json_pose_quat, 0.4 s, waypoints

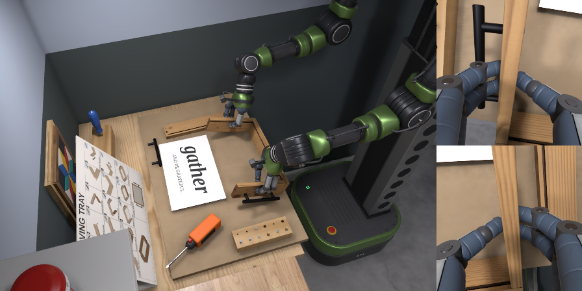R 602 -113 946, 33 -9 -94, -2 -100 9, 9, tips 0 -13 144, 12 13 146, -12 13 146. L 600 189 945, 34 9 -94, 4 -100 -9, 9, tips 0 13 144, 12 -13 146, -12 -13 146. Base. Camera 897 790 1951, -17 -62 -77, -96 29 -3
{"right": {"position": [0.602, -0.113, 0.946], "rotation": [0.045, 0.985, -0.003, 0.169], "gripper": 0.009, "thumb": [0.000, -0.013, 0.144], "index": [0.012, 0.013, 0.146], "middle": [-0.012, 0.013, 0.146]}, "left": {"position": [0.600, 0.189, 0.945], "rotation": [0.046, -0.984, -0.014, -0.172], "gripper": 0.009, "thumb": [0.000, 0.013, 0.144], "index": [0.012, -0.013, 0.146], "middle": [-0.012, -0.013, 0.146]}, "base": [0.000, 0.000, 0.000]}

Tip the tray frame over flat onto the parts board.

{"right": {"position": [0.596, -0.100, 0.926], "rotation": [0.044, 0.997, -0.006, 0.058], "gripper": 0.000, "thumb": [0.000, 0.020, 0.122], "index": [0.012, -0.017, 0.130], "middle": [-0.012, -0.016, 0.130]}, "left": {"position": [0.598, 0.203, 0.926], "rotation": [0.045, -0.997, -0.001, -0.063], "gripper": 0.000, "thumb": [0.000, -0.021, 0.122], "index": [0.012, 0.016, 0.130], "middle": [-0.012, 0.016, 0.130]}}
